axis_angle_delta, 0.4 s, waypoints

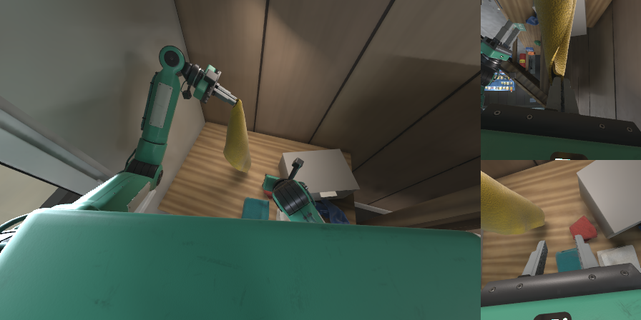R 399 -117 1128, 61 2 -79, -17 -97 -15, 45. L 594 56 1338, -12 -84 -53, 96 -23 15, 2. Base. Head 3 58. Camera 124 4 1702, 53 3 -85, 5 -100 0

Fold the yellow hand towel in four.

right position: 0.0 0.0 0.0
left position: -0.1 0.0 -0.1; rotation: -0.02 0.06 -1.00 1.9; gripper: 0.0
base: 0.0 0.0 0.0
head: -0.2 0.0
